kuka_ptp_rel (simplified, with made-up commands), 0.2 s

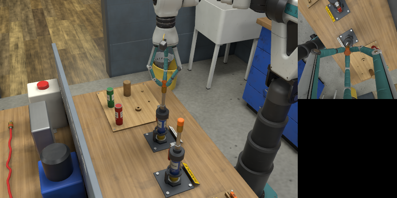R joints 87 46 -76 126 96 -97 141, 470 -112 277, -1 7 -100, 49 -87 -7, 14, tips 0 -13 198, 11 7 199, -12 7 198. Torso joints 470. Base. Camera 842 607 804, -32 -73 -60, -92 38 2

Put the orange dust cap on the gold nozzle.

PTP_REL {A1 -0.01, A2 -0.01, A3 0.00, A4 -0.05, A5 -0.01, A6 0.00, A7 -0.04}
GRIP(12.3)
SET_thumb({thumb_x 0.0, thumb_y -9.5, thumb_z 3.1})
SET_index({index_x 14.9, index_y 8.7, index_z 6.2})
SET_middle({middle_x -15.1, middle_y 8.0, middle_z 6.2})
